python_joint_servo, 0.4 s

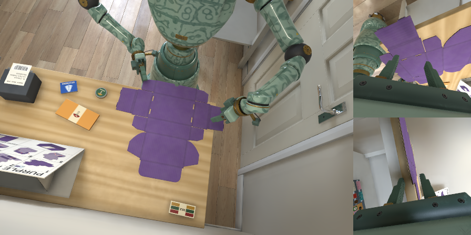R joints 22 48 -84 109 -73 -62 49, 380 -118 1, 88 47 -1, 0 1 100, 36. L joints 74 49 -69 87 126 -100 123, 514 234 113, -7 -39 -92, 85 -51 15, 60. Torso joints 338. Base. Camera 933 38 948, -40 3 -92, -21 97 13
right.servo_j([0.382, 0.831, -1.469, 1.895, -1.275, -1.077, 0.863])
right.gripper.move(0.036)
left.servo_j([1.289, 0.847, -1.199, 1.516, 2.207, -1.740, 2.140])
left.gripper.move(0.060)
torso.move(0.338)
base.move(0.000, 0.000, 0.000)

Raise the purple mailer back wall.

right.servo_j([0.402, 0.666, -1.482, 1.861, -1.170, -1.078, 0.699])
left.servo_j([1.282, 0.862, -1.199, 1.391, 2.506, -1.768, 2.265])
